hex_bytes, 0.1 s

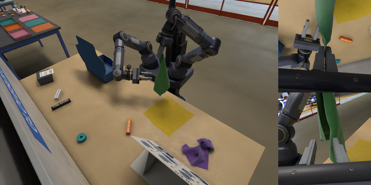R 33 680 845, 100 8 -4, -4 11 -99, 33. L 86 504 820, -32 94 -13, 25 -5 -97, 2. Base. Camera 1675, -4 70 71, 100 6 0

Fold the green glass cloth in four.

7FD8077FE800800800B30800800800800800800FFF800800800
